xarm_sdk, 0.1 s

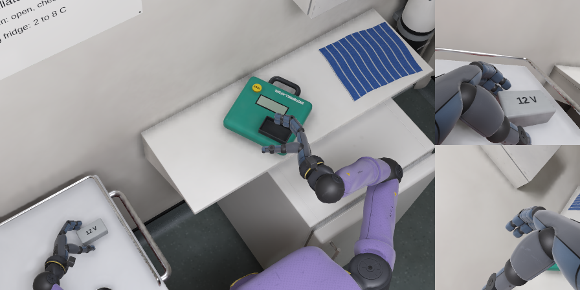R 467 -240 1337, 81 57 -14, 57 -82 -8, 83, tips 17 -11 104, 26 92 107, 7 92 107. L 641 277 939, 3 -81 -58, -100 -3 -1, 69, tips 17 2 106, 26 -83 107, 7 -83 107. Camera -53 322 2676, 38 -28 -88, -55 -83 3
right.set_servo_cartesian([466.9, -239.8, 1337.3, -150.5, -80.6, 5.5])
right.set_gripper_position(850)
right.move_thumb(16.7, -10.8, 104.2)
right.move_index(26.3, 91.7, 106.6)
right.move_middle(7.2, 91.7, 106.6)
left.set_servo_cartesian([640.9, 277.4, 939.0, -179.2, -54.4, -89.2])
left.set_gripper_position(714)
left.move_thumb(16.8, 2.3, 105.8)
left.move_index(26.3, -82.7, 106.7)
left.move_middle(7.2, -82.7, 106.7)

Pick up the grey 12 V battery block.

right.set_servo_cartesian([466.9, -239.7, 1337.3, -150.5, -80.7, 5.6])
left.set_servo_cartesian([642.7, 278.4, 937.0, -179.2, -54.4, -89.2])
left.set_gripper_position(693)
left.move_thumb(16.9, 0.0, 105.8)
left.move_index(26.3, -79.9, 106.7)
left.move_middle(7.2, -79.6, 106.7)
